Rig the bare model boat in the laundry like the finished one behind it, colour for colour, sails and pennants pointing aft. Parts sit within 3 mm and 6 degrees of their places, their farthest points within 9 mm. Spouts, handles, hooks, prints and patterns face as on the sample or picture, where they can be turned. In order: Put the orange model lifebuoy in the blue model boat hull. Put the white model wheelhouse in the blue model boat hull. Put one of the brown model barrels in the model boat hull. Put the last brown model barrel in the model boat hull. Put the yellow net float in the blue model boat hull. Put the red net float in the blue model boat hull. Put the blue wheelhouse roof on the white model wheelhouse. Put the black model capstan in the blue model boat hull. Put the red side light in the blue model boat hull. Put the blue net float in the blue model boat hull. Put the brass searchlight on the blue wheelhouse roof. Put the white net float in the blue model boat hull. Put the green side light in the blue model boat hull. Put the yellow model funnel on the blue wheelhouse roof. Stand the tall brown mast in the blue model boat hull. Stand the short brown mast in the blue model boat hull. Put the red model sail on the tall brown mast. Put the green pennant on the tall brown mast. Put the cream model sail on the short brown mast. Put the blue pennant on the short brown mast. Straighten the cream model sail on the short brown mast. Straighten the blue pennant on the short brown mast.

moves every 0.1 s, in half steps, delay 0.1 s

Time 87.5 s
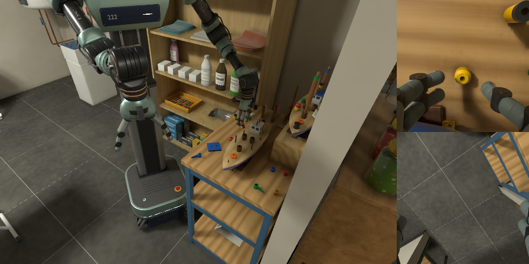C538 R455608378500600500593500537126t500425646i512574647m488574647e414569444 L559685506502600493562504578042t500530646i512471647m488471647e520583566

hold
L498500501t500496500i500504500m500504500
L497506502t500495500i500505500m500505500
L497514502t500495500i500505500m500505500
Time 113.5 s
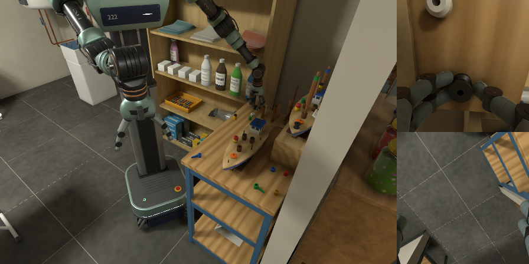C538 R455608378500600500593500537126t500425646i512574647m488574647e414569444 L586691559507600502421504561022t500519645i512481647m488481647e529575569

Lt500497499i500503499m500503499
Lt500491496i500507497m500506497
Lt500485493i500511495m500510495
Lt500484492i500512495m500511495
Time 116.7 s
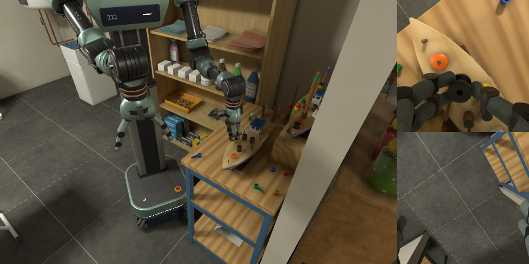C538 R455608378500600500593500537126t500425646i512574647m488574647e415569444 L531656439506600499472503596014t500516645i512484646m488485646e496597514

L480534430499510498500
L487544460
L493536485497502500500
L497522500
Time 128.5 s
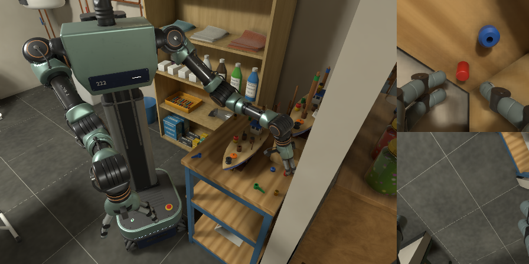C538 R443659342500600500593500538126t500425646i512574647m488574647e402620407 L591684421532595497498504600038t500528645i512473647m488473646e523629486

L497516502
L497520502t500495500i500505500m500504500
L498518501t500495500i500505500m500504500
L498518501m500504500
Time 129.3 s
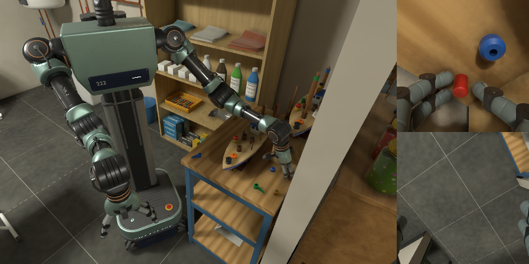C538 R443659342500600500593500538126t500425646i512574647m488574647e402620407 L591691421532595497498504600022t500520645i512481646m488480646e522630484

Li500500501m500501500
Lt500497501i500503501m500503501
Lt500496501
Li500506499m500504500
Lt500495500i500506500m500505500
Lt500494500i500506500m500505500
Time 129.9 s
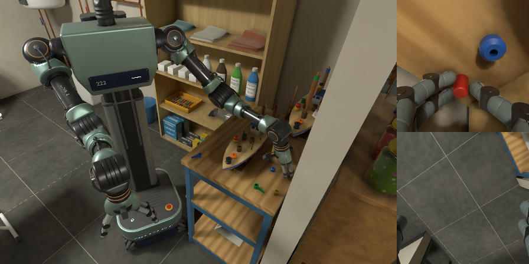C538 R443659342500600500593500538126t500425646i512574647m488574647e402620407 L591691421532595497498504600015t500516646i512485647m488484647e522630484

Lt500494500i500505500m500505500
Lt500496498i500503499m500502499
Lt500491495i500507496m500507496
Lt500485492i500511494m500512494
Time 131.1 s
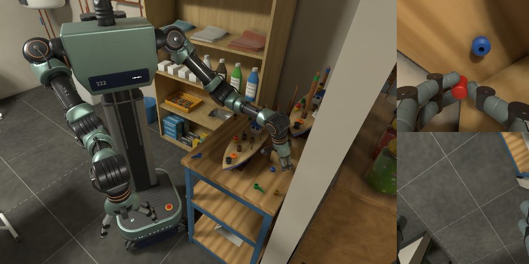C538 R443659342500600500593500538126t500425646i512574647m488574647e402620407 L587681424532595500488504599006t500511645i512489646m488488646e523630489

L447460532500464503500
L451462534501464504500
L457462540501462504500
L464464542500462503500
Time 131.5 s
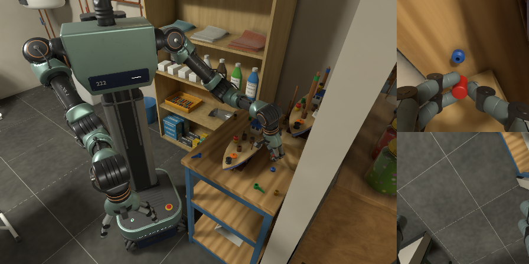C538 R443659342500600500593500538126t500425646i512574647m488574647e402620407 L576673430529595508463504593006t500511645i512489646m488488646e524629496

L471464544500464500500
L477464550501464502500
L484462555503464500500
L489462558502462499500
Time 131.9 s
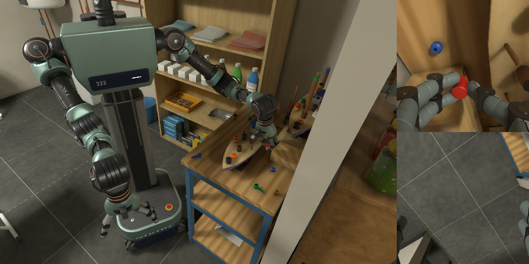C538 R443659342500600500593500538126t500425646i512574647m488574647e402620407 L571667438526596514442504582006t500511645i512489646m488488646e527625504

L493466560502462499500
L496472561503464498500
L496488555503468498500
L497502550503472498500
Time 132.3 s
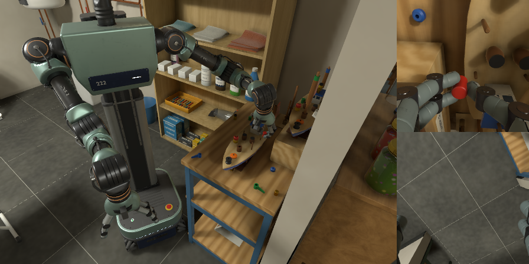C538 R443659342500600500593500538126t500425646i512574647m488574647e402620407 L569660450522595521423503563006t500511645i512489646m488488646e535613515

L498518534502480499500
L498528517
L498520507500496500500
hold
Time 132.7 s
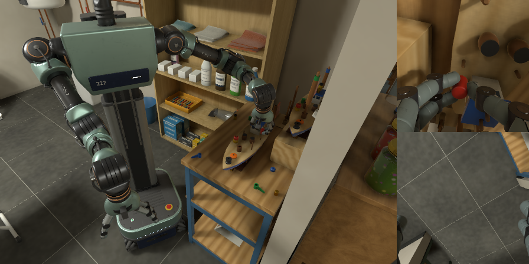C538 R443659342500600500593500538126t500425646i512574647m488574647e402620407 L569662459519594527413504549006t500511645i512489646m488488646e536607520

hold
hold
L496502501497500500500
L494506499496500501500
L494508499496500501500
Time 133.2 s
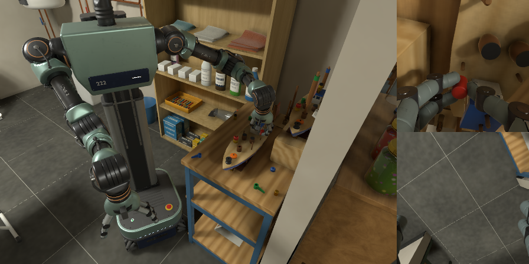C538 R443659342500600500593500538126t500425646i512574647m488574647e402620407 L569664459519594527412504548006t500511645i512489646m488488646e536608521

L494508499496500501500
L496508501497500502500
L496508501
L497514502
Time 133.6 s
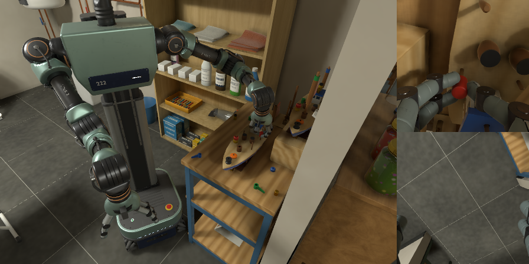C538 R443659342500600500593500538126t500425646i512574647m488574647e402620407 L568666459518595524412504548006t500511645i512489646m488488646e536608521

L497520502
L497524502
L497524502t500487494i500514494m500510497
L496518501
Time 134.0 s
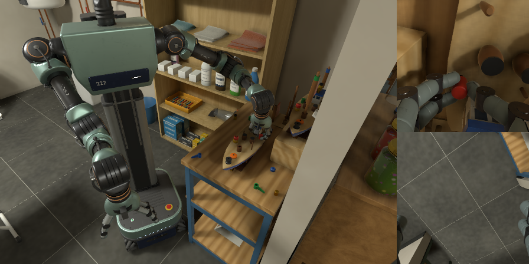C538 R443659342500600500593500538126t500425646i512574647m488574647e402620407 L568670459517596524412504548005t500511645i512489646m488488646e534611521

hold
L497510500498500501500
hold
hold
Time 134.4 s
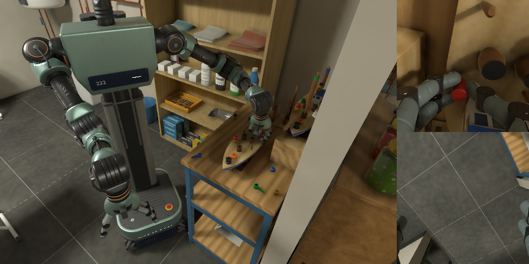C538 R443659342500600500593500538126t500425646i512574647m488574647e402620407 L568672459518596524412505548005t500511644i512490645m488488646e533613521

L496510501t500484492i500514494m500514494
L496514501t500475486i500521490m500521490
L497518500t500473484i500522489m500522489
L497520500
Lm500523489
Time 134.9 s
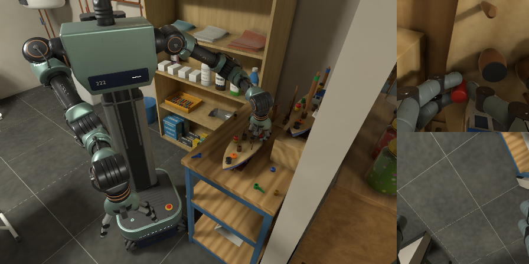C538 R443659342500600500593500538126t500425646i512574647m488574647e402620407 L568673459518596523412505548003t500510644i512491645m488488646e533613521

hold
hold
L496520501
L496524501
L496524501
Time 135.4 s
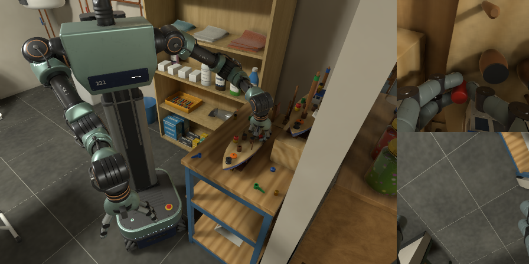C538 R443659342500600500593500538126t500425646i512574647m488574647e402620407 L568673459518596523412505548003t500510644i512492644m488488646e533614521

hold
R502500499
hold
L496524501
L496528501
L496534501
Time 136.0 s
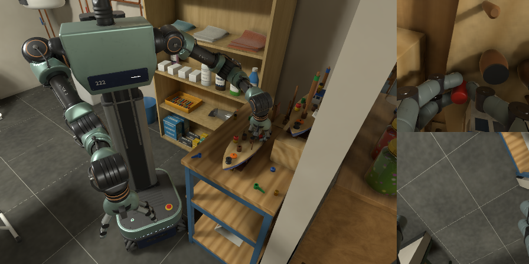C538 R442659342500600500593500538126t500425646i512574647m488574647e402620407 L568673459519596523412506548003t500510644i512492644m488488646e532614520

Lt500473484i500520492
hold
L497534500
hold
L497532500t500479489i500515495m500517493
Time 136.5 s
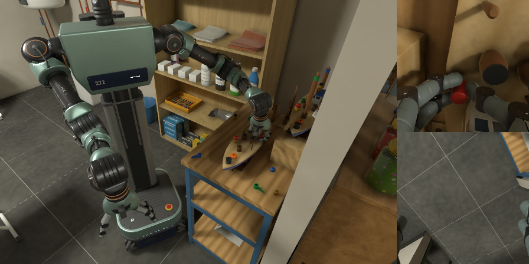C538 R442659342500600500593500538126t500425646i512574647m488574647e402620407 L568673459519595523412506548003t500510644i512491643m488488646e532614520

L497524500t500493497i500505499m500506498
L497514500t500501500i500499500m500499500
L497506500t500502500i500498500m500498500
L496498501t500503500i500496501m500497500
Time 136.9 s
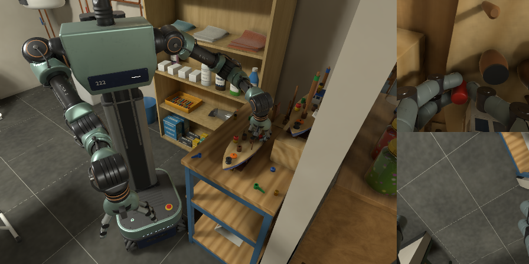C538 R442659342500600500593500538126t500425646i512574647m488574647e402620407 L568673459518596523412505548005t500511644i512491643m488487646e533614520

L496494501t500504500i500495501m500497499
L496490501t500507501i500491502m500496500
L496486501t500507501i500489503m500496500
L497486502i500493502
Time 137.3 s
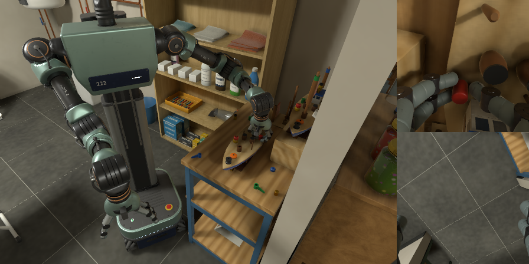C538 R443659341499600500593500538126t500425646i512574647m488574647e402620407 L568673458517596523412504548014t500516644i512487644m488482646e533613521

L497490502i500497502
Lt500501501
hold
hold
Lt500496500i500505500m500503500
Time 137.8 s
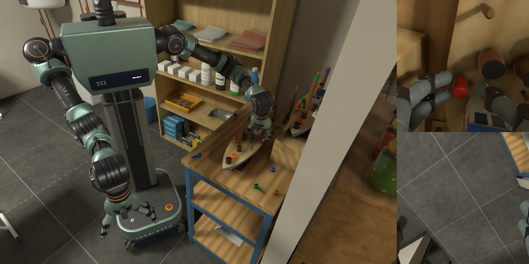C538 R443659342500600500593500538126t500425646i512574647m488574647e402620407 L568671458517596523412504548024t500521645i512480647m488480646e534611521

Lt500495500i500506500m500504500
Lt500495500i500506500
Lt500495500i500506500m500504500
Lt500495500i500506500m500504500
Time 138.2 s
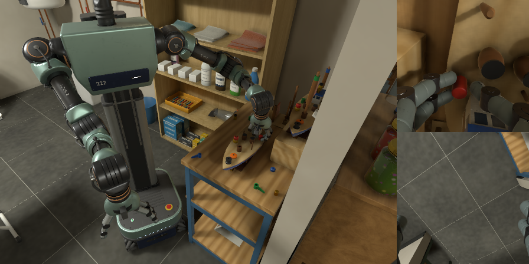C538 R443659342500600500593500538126t500425646i512574647m488574647e402620407 L568671459517596523412504548015t500516646i512485647m488483646e534611521

Lt500495500i500506500m500499500
Lt500495500i500506500m500499500
Lt500495498i500505498m500505499
Lt500485492i500512494m500514495
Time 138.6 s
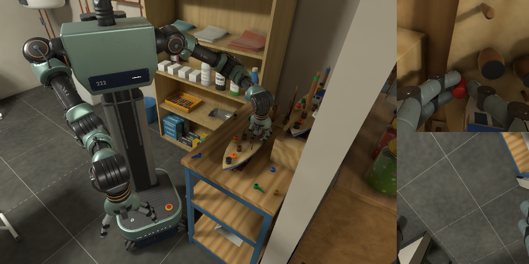C538 R443659342500600500593500538126t500425646i512574647m488574647e402620407 L568671458517596523412504548009t500512646i512490648m488483647e534611521

Lt500484491i500513493m500516494
Lt500483491i500513494m500516494
L498500504t500483491i500514493m500518493
L500504503t500481490i500508496m500520491
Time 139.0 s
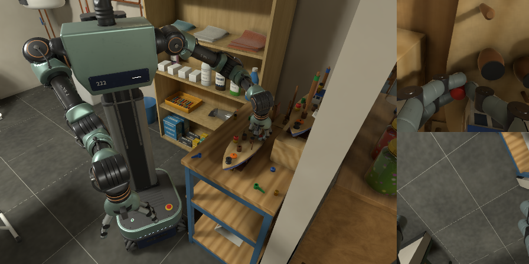C538 R443659341500600500593500538126t500425646i512574647m488574647e402620407 L568671458517596523412504548002t500510644i512497644m488484647e534611521

L500510503t500480489m500522490
L498512501t500478487m500525488
L500510500t500477486i500503499m500526487
Lt500477486i500504499m500527487
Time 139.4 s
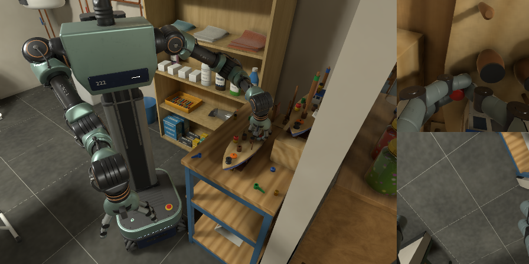C538 R443659342500600500593500538126t500425646i512574647m488574647e402620407 L567673459518596523412504548000t500508643i512501642m488484646e533613521

hold
Li500503500m500528487
Lt500482491i500502500m500521491
Lt500494498i500500499m500508498
L500500500t500501500i500499500m500499500
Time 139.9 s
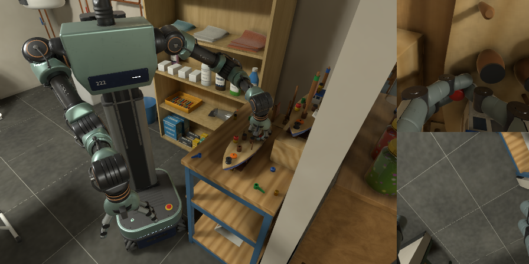C538 R443659342500600500593500538126t500425646i512574647m488574647e402620407 L568673459518596523412504548000t500508643i512502642m488484646e533613521

Lt500502500i500497500m500498500
L500498500t500503499i500495500m500497499
Lt500503500i500494501m500496500
L498492501t500514501i500478504m500488500
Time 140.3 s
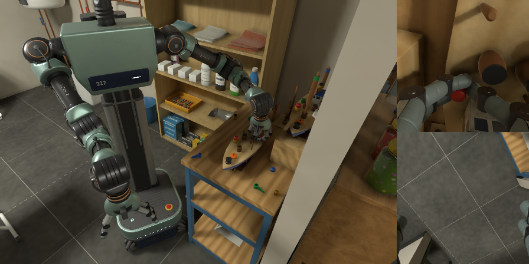C538 R443659341500600500593500538126t500425646i512574647m488574647e402620407 L568673459517596523412504548004t500512644i512500641m488481646e533613521

L497478502t500521501i500468504m500487500
L497460500500502500500t500516501i500466503m500492500
L503438488497506502500t500507501i500483502m500498500
L512428469494510505500i500497501
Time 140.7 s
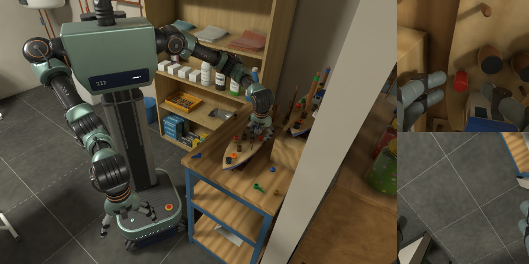C538 R443659342500600500593500538126t500425646i512574647m488574647e402620407 L568667458517596523413504549043t500530645i512469646m488470647e535609521

L521446442490518510500i500504501
L526476418487526512500
L529506406485530514500
L528530411486528511500
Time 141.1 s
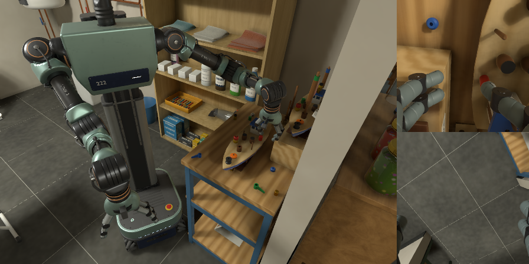C538 R443659342500600500593500538126t500425646i512574647m488574647e402620407 L573659444513598513421502561042t500530646i512470647m488471647e536613512

L524558422486526508500
L518578441489520506500
L511586464492512503500
L505582484494508499500
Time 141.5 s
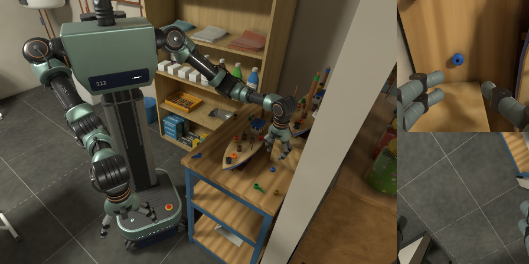C538 R443659341500600500593500538126t500425646i512574647m488574647e402620407 L578670430507600503431502572042t500530646i512471647m488471647e529623493

L502564496496504498500
L500542500
L498520501
hold
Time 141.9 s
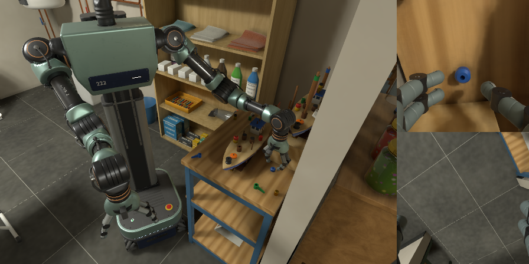C538 R443659342500600500593500538126t500425646i512574647m488574647e402620407 L579684427507600501433504575042t500530646i512471647m488471647e526627490

hold
hold
L498508501t500495500i500505500m500505500
L498518501
L497520502t500495500i500505500m500505500
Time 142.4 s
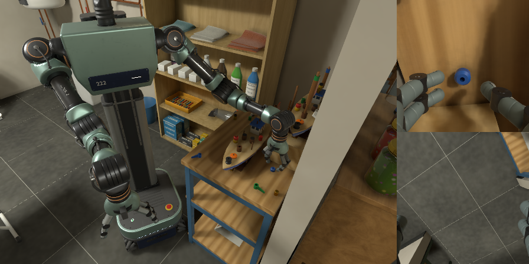C538 R443659342500600500593500538126t500425646i512574647m488574647e402620407 L579685427507600500433504574040t500529646i512471647m488471647e525627490

L498518501500498500500t500495500i500505500m500505500
L498518501t500495500i500505500m500505500
L497516500500500500500t500495500i500505500m500505500
L497508502t500495500i500505500m500505500
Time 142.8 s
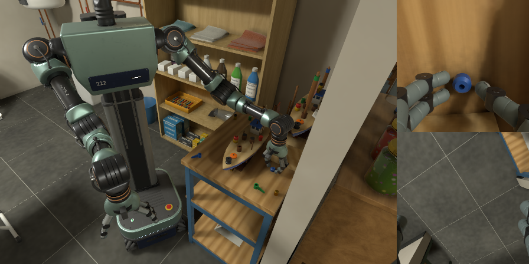C538 R443659341500600500593500538126t500425646i512574647m488574647e402620407 L579690427507600501433504574027t500522646i512478647m488478647e524628488

Lt500495500i500505500m500505500
Lt500495500i500505500m500505500
Lt500495500i500505500m500505500
Lt500499500i500506500m500505500
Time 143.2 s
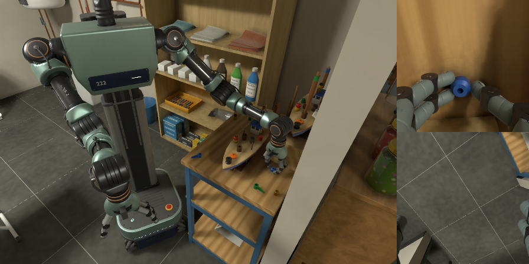C538 R443659341500600500593500538126t500425646i512574647m488574647e402620407 L579692427507600501433504574016t500516646i512483647m488483647e524629488

L498494501t500497499i500502499m500502499
L497480502t500493497i500505498m500504498
L496460501t500488495i500507497m500506497
L491436504500498500500t500488495i500508497m500507497
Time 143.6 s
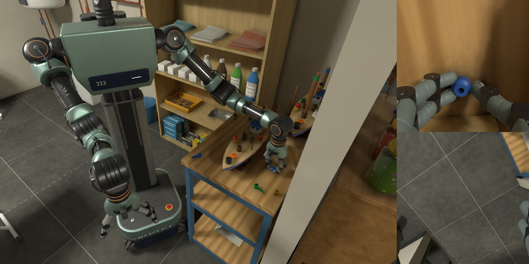C538 R443659341500600500593500538126t500425646i512574647m488574647e402620407 L579690427507600501433504574014t500516646i512485647m488485647e524628488

L483418510500496500500i500509496m500508497
L468408521500494500500
L456408531500492500500
L443416540500488500500i500509497
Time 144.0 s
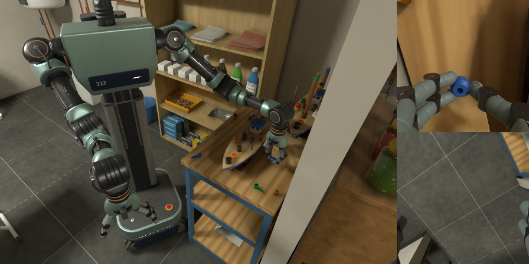C538 R443659341500600500593500538126t500425646i512574647m488574647e402620407 L576675429507600501431504572012t500514645i512485646m488486646e528625495

L432430546500486503500
L430446547500486503500
L437458542501486502500
L450478533501488502500
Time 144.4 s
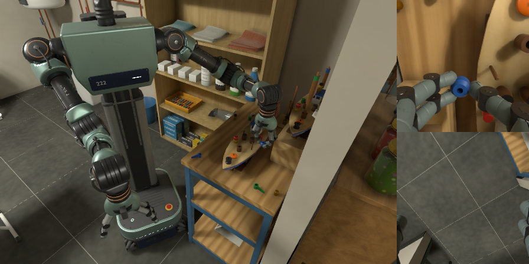C538 R443659342500600500593500538126t500425646i512574647m488574647e402620407 L563660438507600501425505566012t500514645i512485647m488486646e534614512

L464492522500492503500
L481500512
hold
L497498502
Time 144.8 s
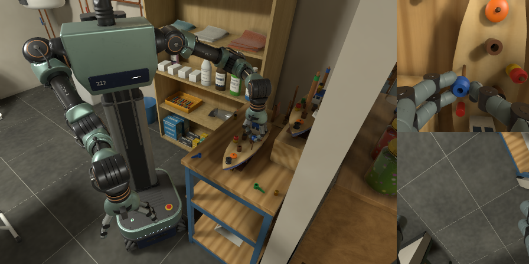C538 R443659342500600500593500538126t500425646i512574647m488574647e402620407 L555658442506600502421504562012t500514645i512485647m488486646e538605520

hold
hold
L498504504
L496510505497500500500
L496514505
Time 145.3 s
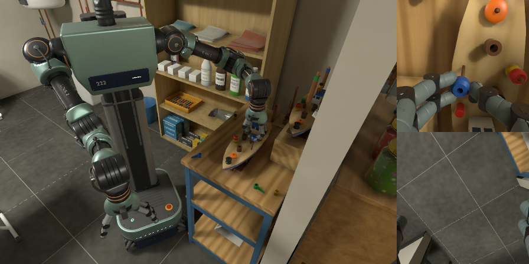C538 R443659341500600500593500538126t500425646i512574647m488574647e402620407 L555658443506600502421503561012t500514645i512485647m488486646e538605520

L498514504498500501500
L497518502498500501500
L496518501
L497522502
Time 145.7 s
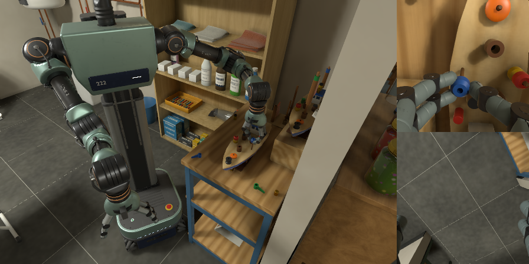C538 R443659342500600500593500538126t500425646i512574647m488574647e402620407 L555662443505600500421504561012t500514645i512485647m488486646e537605521

L498524501
L498528501
L498528501
L497526502
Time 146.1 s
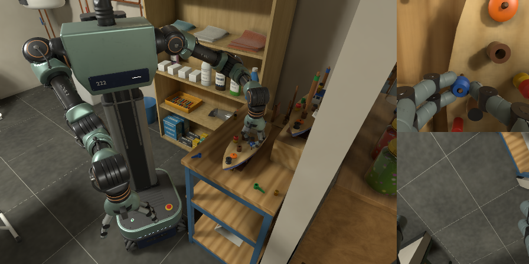C538 R443659342500600500593500538126t500425646i512574647m488574647e402620407 L555667443505600500421504561012t500514645i512485647m488486646e535610521

L497524502
L497514502
hold
hold
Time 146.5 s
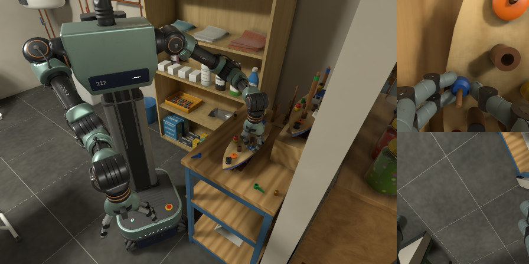C538 R443659342500600500593500538126t500425646i512574647m488574647e402620407 L555673443505600500421504561012t500514645i512485646m488486646e532615520

L498498501t500492497i500507497m500505498
L498496501t500497499i500502499m500502499
Lt500501500i500499500m500499500
Lt500502500i500498500m500498500
Lt500503500i500497500m500497500
L498494501t500504500i500496500m500496500
L498478501t500510500i500491500m500490500
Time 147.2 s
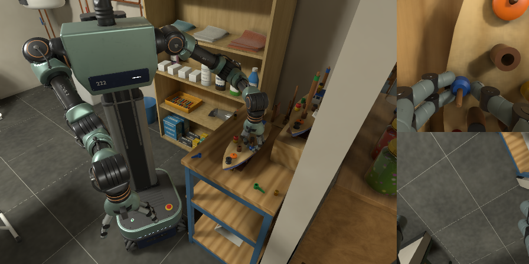C538 R443659342500600500593500538126t500425646i512574647m488574647e402620407 L555673443505600500421504561016t500516645i512483647m488484646e532615520

L498462497499504498500i500493500m500492500
L496460481499514498500
L494472465499526498500
L492490453500534497500
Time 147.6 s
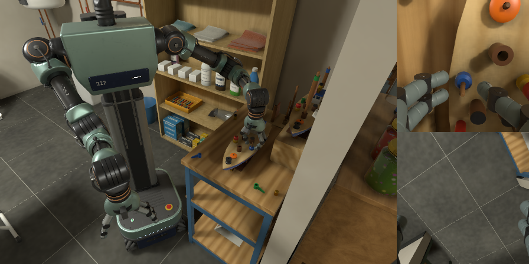C538 R443659342500600500593500538126t500425646i512574647m488574647e402620407 L555667441506600499424505565033t500526645i512475647m488475646e534613519

L494504449499536496500
L493510448499538496500
L494512449499538496500
L496514448500540493500
